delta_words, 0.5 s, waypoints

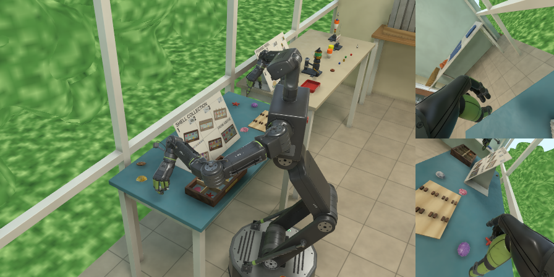R 298 1276 2358, 0 100 -1, -76 0 -65, 70, tips 15 -12 123, 15 103 124, 6 43 75, -10 41 66, -21 39 60. L -204 1292 1433, 8 99 -13, 56 6 82, 13, tips 15 -33 125, 24 -61 126, 6 -61 126, -10 -41 66, -22 -39 59. Base. Camera 1398, 0 57 82, 100 0 0

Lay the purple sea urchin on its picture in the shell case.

R left 13 down 3 near 7 ccw 3 tipleft 1t500500500i500502500m500500500r500500500l500500500 L right 0t500501500m500499500r500500500l500500500 B500500500
